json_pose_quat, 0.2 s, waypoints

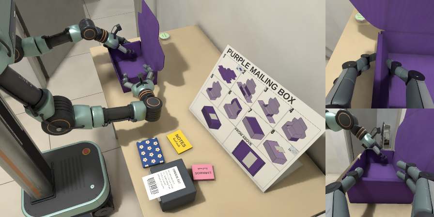R 483 -2 889, 0 100 -9, 99 1 12, 72, tips 0 -45 146, 12 44 147, -12 44 146. L 513 225 844, 75 5 -66, 5 -100 -2, 23, tips 0 21 145, 12 -11 148, -12 -28 145. Base. Camera 324 -825 1623, 21 62 -76, 95 -33 -1
{"right": {"position": [0.483, -0.002, 0.889], "rotation": [0.447, -0.490, -0.551, -0.507], "gripper": 0.072, "thumb": [0.000, -0.045, 0.146], "index": [0.012, 0.044, 0.147], "middle": [-0.012, 0.044, 0.146]}, "left": {"position": [0.513, 0.225, 0.844], "rotation": [0.020, -0.910, -0.019, -0.413], "gripper": 0.023, "thumb": [0.000, 0.021, 0.145], "index": [0.012, -0.011, 0.148], "middle": [-0.012, -0.028, 0.145]}, "base": [0.000, 0.000, 0.000]}

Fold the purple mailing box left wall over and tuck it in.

{"right": {"position": [0.481, -0.002, 0.878], "rotation": [0.440, -0.488, -0.554, -0.511], "gripper": 0.075, "thumb": [0.000, -0.048, 0.146], "middle": [-0.012, 0.043, 0.146]}, "left": {"position": [0.514, 0.227, 0.833], "rotation": [0.024, -0.912, -0.014, -0.410], "gripper": 0.008, "thumb": [0.000, 0.007, 0.141], "index": [0.012, 0.008, 0.140]}}
